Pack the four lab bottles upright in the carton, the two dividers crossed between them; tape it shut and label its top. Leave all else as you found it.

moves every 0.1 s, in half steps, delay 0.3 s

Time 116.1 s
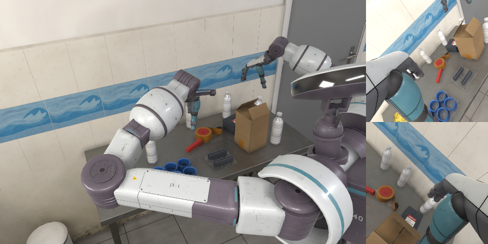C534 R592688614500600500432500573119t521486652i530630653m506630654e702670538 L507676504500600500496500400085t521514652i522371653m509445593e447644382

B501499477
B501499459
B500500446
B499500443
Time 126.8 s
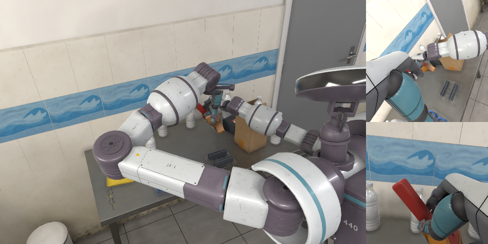C534 R525740624444579524485462591015t523540653i527577654m506575654e651725517 L532676518500600500475500403085t521514652i521371653m509445593e448644410

R501370499496504504500e498458528 Lt500487501i500509502
R503382497494504503500t500534486e497456530 L503502503t500489500i500510501
R501382499496504504500e493458529 L521514533501494493500t500490500i500510500
R500380503496504504500e489456527 L543522569502486486500t500490500i500510500
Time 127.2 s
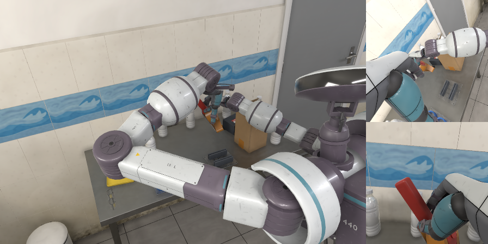C534 R525726624443578524488463592015t523540653i527577654m506575654e650721520 L532676518500600500475500403074t521505653i522375654m509445593e448644410

R502382504496504504500e484452529 L557530592502484483500t500489500i500510500
R503382503496504504500e483450528 L560530601503482481500t500495500i500510500
R504380501496506504500e479448526 L561530599505478477500t500497500i500509500
R503378500496504504500t499534486e476444527 L561528596506474473500t500497500i500503500
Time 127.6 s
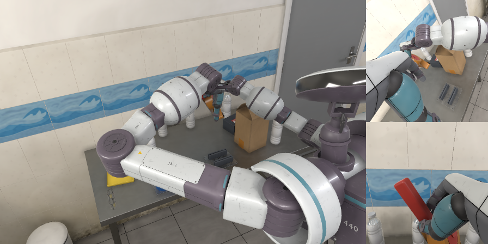C534 R525705623441577523492466594015t523540653i527577654m506574654e649714525 L536678525505600501480502402056t521493653i522387655m509445593e450646417

R506378500496504504500e477442525 L560532595507474471500t500502500i500499500
R516384506495506506500e484444523 L560532598507472471500t500494500i500506500m500500499
R543400518486512512500e498454520 L561532599507472471500t500500499i500501500m500501500
R571424532480516519500e512468514 L563534600507472471500t500495500i500504500m500500499
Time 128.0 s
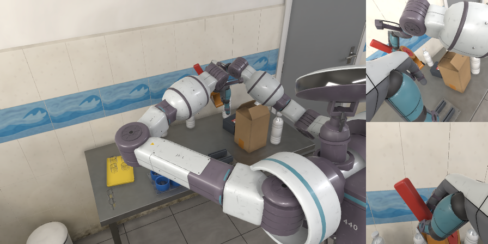C534 R525677624438576522497470595015t523540653i527577654m506575654e644701531 L551686549523597505498505400044t521486653i522398655m509445593e462655437

R595454544476520524500e530488506 L564534599507472471500t500501500i500499500m500500501
R608476547477522525500e540500501 L564530599507472471500
R614498547476522524500e547510496 L563532598507472471500
R611504542476520524500e545510495 L563534598507472471500
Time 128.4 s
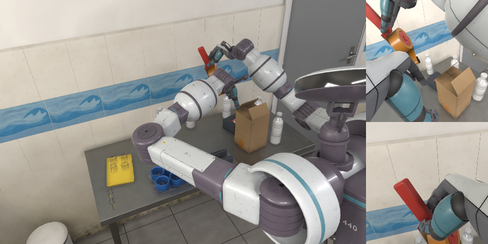C534 R535658629432571519508482598015t522540653i527577654m506575654e645694534 L563693570541590514519506402040t522484653i522400655m509446592e474665451

R612502540476520524500e545510495 L558540591507472471500
R613508533476522524500t500533486i502475489e545512492 L552550580507472474500
R616514527474522525500e546516491 L535570551505478480500
R614510523474522525500e548514489 L518570525506486487500
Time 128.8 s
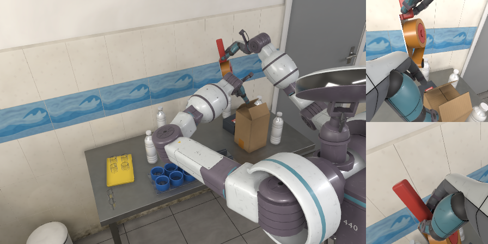C534 R558657639422561518525503597015t521540652i527576654m506576654e655696534 L577699592555579526539503408041t521485653i522400655m509446593e490676463

R616514519474522525500e548512489 L502550507504492493500
R613516516476522524500i501477491 L500518500
R615512516476522524500 L499496499
R615520516473522524500t504534486i500478491
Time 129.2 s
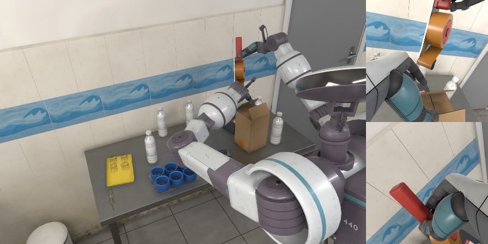C534 R580659645416550520536525590016t518540652i529575654m506577654e663699532 L583711601560572535550500413042t521485653i522400655m509446593e498686465

R616522519473522524500t506534487i498480492
R614518520474520525500
R614516517474520525500t508534487m500485494
R614518515473522524500
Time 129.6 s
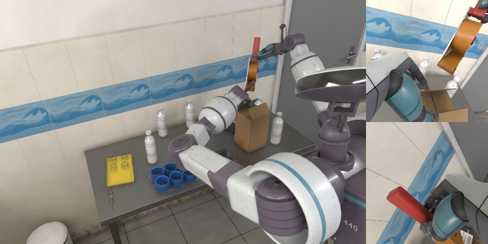C534 R607664650411537526543551575016t516540652i532573654m506578654e673702529 L583714601561571536551500414042t521485653i522400655m509446593e498689464

R614516515474522525500e537490495
R612522513473522527500t509535486e535490494
R607540511470524527500e531502490
R592562503470524527500e525518485
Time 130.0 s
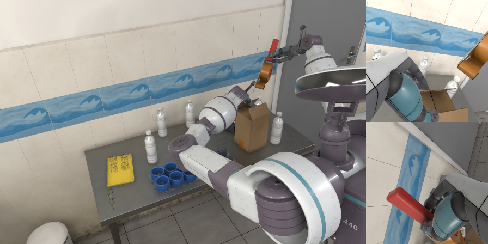C534 R631667654409526534541572556016t516540652i531574654m506578654e681702527 L583714602561571536551500414042t521485653i522400655m509446593e498688464

R571584494476522524500t510535486
R547596484478518521500
R529608477481514518500
R519612474481514518500t511535486
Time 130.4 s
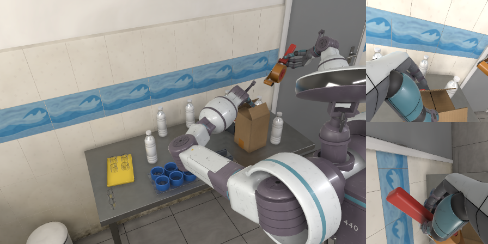C534 R653678657412516544533588533016t516540652i531574654m506578654e686706523 L583714601561571536551500414042t521485653i522400655m509446593e498689464

R513612474481514518500
R514612475484514518500
R514612475484514518500t512535486
R513612474481514518500
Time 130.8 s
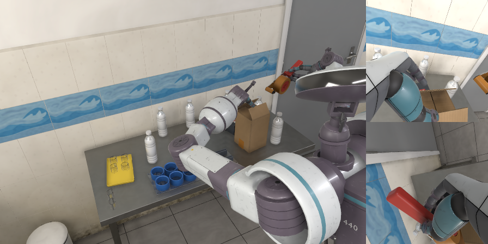C534 R659701652416512552524596517016t517540652i531574654m506578654e687720515 L583714601561571536551500414042t521485653i522400655m509446593e498689464

R504604474484510515500
R493596475489508512500t513536486i498480491
R479586478
R472572480
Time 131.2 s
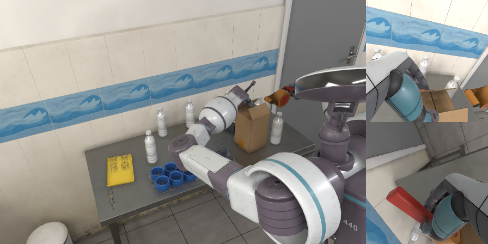C534 R662725648420508560513599503016t517539652i531574654m506578654e685732506 L583714602561571536551500414042t521485653i522400655m509446593e498689464

R481540488
R491514495
R500496500499500501500
Rt514536485
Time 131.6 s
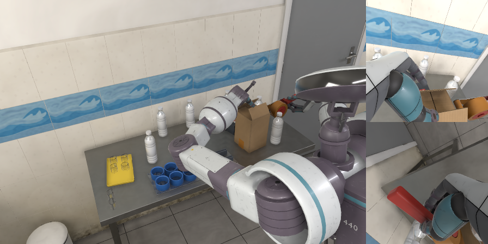C534 R659741644421508561510600500016t518539653i529574653m505577654e682738500 L583714602561571536551500414042t521485653i522400655m509446593e498689464

R501498499497500503500
Re508496500
hold
hold
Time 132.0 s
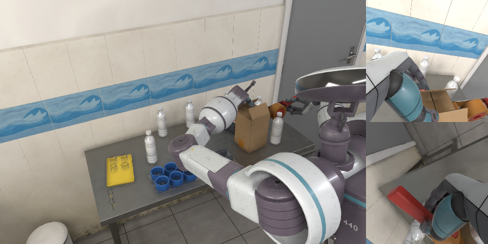C534 R658743643421508561510600500016t519539653i529574653m505577654e681739499 L583714601561571536551500414042t521485653i522400655m509446593e498689464

L503518500t500496500i500503500
L504536501m500500499
L506546503500502500500t501487499i501512499m500500497
L506544503t500501500i500502500m500500499
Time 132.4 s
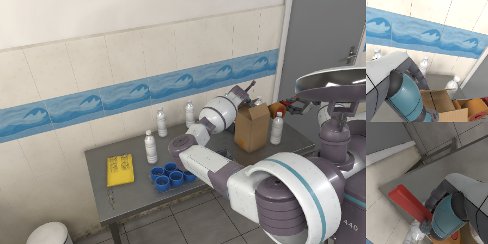C534 R658742643421508561509600499016t520539653i529574653m505576653e682739499 L583713601561571536551500414042t521485653i522400655m509446593e498688464

R495494493501498496500 L504540501t500497499i500504499
R491494489504496490500 L503538500m500500498
R487494488504498493500 L501532499t499494499i500506499m500500496e503512497
R485494489503500497500 L500530500i500503500
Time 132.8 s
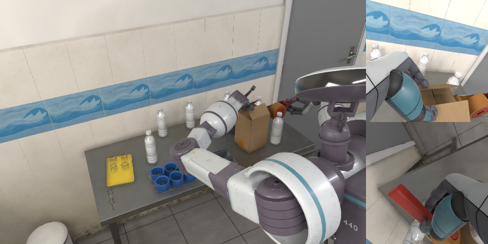C534 R658742643421508561510600499016t520539653i529574653m505576653e683739499 L585723602561571536550500414032t523479653i522407655m509446592e501694464

R487494494 L499522501t499498500i500501500m500500496
R491490498 Lt498501501i499498501m500500496
R493482499 Lt498502501i499496501
R494476497 Lt498503501m500500499
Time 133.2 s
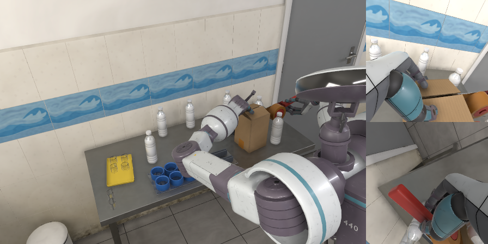C534 R656742640421511561516599502016t520539653i529574653m506576653e683741497 L585728602561570536550500414026t523475652i523411654m509446588e501697463

R494470497499498504500 Li499496500m500500502
R493468499t513537484m500488495 Lm500500503
R493466499496500504500 Lt498503500m500500503
R494468500 Li500497500m500500503
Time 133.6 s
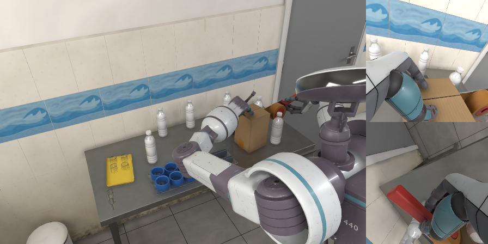C534 R656739640421511561516599502016t520539653i529574653m506576653e683740498 L585729602561571536550500414027t523475653i522409655m509446585e501697463

R499468501500500503500
R502466504501500499500 Lt498503500m500500502
R507456504507500490500 Li499497500
R507446504512500481500
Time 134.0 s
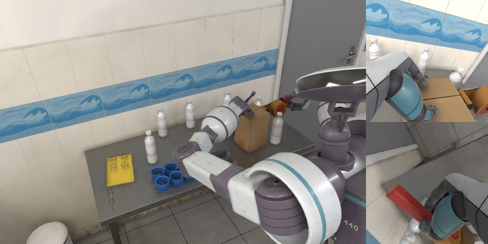C534 R655732640421511560515599501016t521539653i528575653m505576653e683738500 L585729602561570536550500414029t523476653i522408654m509446589e501697463

R499432499517500469500 Lt498502500m500500501
R487420494522500461500
R478414488526500456500
R471418484526498456500t510536485
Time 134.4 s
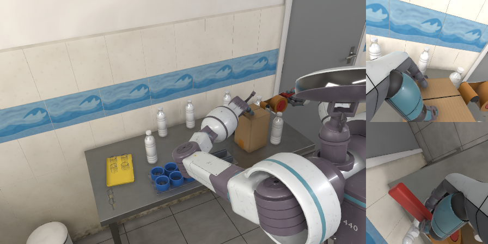C534 R656723641423516561526596508016t522539653i528575653m505576653e687736501 L585729602561570536550500414030t523477653i522407654m509446590e501697463

R465420482525498458500
R462424479525500458500e527480506
R456428477526500456500
R452434472526500456500
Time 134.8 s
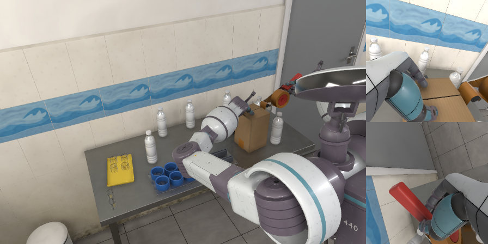C534 R652706638430528565556579525016t522539653i528575653m505575653e692732502 L585729602561570536550500414031t523477653i522406654m509446591e502697463

R445440469525500458500
R439448466525498458500
R435454465526498456500t507536485i501477491m501491496e510482509
R433458463526500456500e509480511
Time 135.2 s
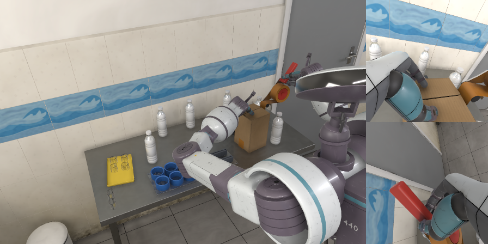C534 R643692633441537572578551538015t523539653i528576653m505575653e696728503 L585729602561570536550500414031t523477653i522406654m509446591e501697463

R429462462526500456500e502482513
R427468461526498456500e495486514
R424476458525498455500e492490515 L499506499
R430482461524500459500e491492513
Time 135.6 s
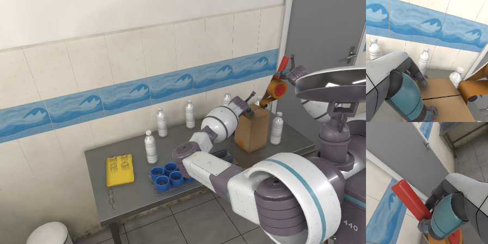C534 R630683626454539580589515544015t525540653i529576654m505574653e698724506 L585729602561570536550500414031t523477653i522406654m509446591e502696463

R456488477516500474500t504535485e493496507
R483494492
hold
hold
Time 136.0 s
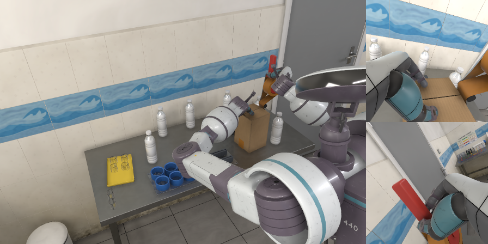C534 R616678617466537586588479543015t526540653i529576654m505573653e695723509 L585729602561570536550500414031t523477653i522406654m509446591e501697463

R501500501500498500500t502535485i500475490m501492497
R500500500501498499500
R499504499501496499500
R494512495500488500500t501535485
